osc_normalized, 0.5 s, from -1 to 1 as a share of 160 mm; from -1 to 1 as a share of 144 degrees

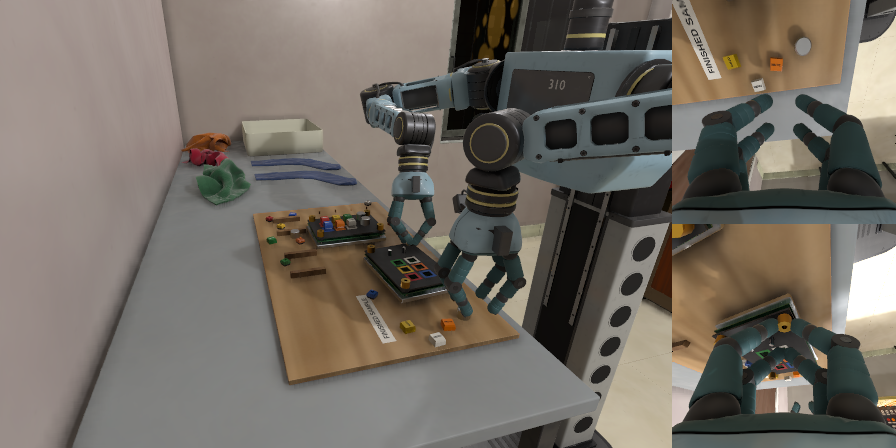R 349 -30 60, 11 33 -94, -95 32 0, 10, tips 19 -12 131, 19 14 130, -19 6 131, -19 -5 131. L 382 236 93, 0 0 -100, -99 15 0, 23, tips 19 19 131, 19 -20 131, -19 -19 131, -19 19 131. Base. Camera 693 629 403, -25 -89 -39, -96 27 0

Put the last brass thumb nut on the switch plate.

[0.037, -0.040, 0.001, 0.002, 0.000, -0.202, 1.00, 0.000, 0.000, 0.000, 0.000, 0.000, 0.000, 0.000, 0.000, 0.000, 0.000, 0.000, 0.000, 0.000, 0.000, 0.000, 0.000, 0.000, 0.000, 0.60, 0.000, 0.000, 0.000, 0.000, 0.000, 0.000, 0.000, 0.000, 0.000, 0.000, 0.000, 0.000, 0.000, 0.000, 0.000]
